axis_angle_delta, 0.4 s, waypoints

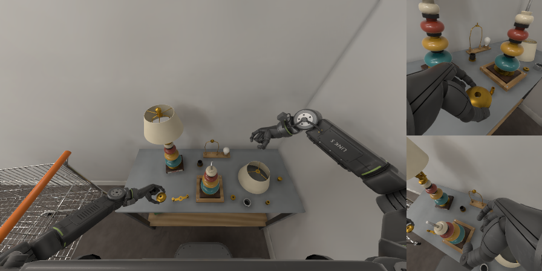R 481 -210 409, -43 61 -67, 89 15 -44, 30, tips 13 10 91, 13 69 91, 5 36 62, -8 34 55, -18 33 50. L 363 219 131, -24 -67 -70, -95 32 2, 29, tips 14 -11 104, 13 -67 105, 6 -37 53, -8 -36 47, -18 -35 43. Base. Head 0 48. Camera 132 1 857, 67 0 -74, 0 -100 0

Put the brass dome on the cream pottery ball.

right position: 0.0 0.0 0.0; gripper: 3.1; thumb: 0.0 0.0 0.0; index: 0.0 0.1 0.0; middle: 0.0 0.0 0.0; little: 0.0 0.0 0.0
left position: 4.2 -9.9 13.3; rotation: 0.15 0.00 -0.99 13.8; gripper: 1.3; thumb: 0.1 -1.9 -0.3; index: 0.2 1.9 -0.3; middle: 0.0 0.0 0.0; ring: 0.0 0.1 0.0; little: 0.0 0.0 0.0
base: 0.0 0.0 0.0
